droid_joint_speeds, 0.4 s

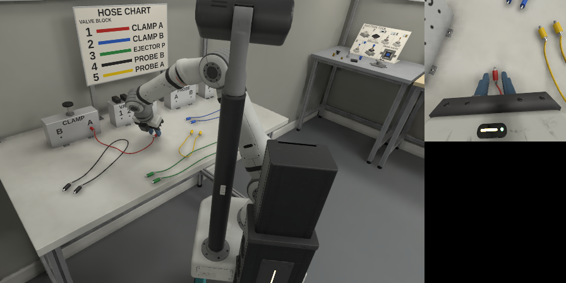R joints -66 26 100 -37 56 105, 378 453 886, 48 -14 -87, -29 -96 0, 28. Torso joints 353. Base. Camera -629 168 1513, 84 3 -54, 8 -99 7

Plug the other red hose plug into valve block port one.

[0.01, 0.04, 0.02, -0.03, -0.06, 0.04, 0.75, 0.000, 0.000, 0.000, 0.000]
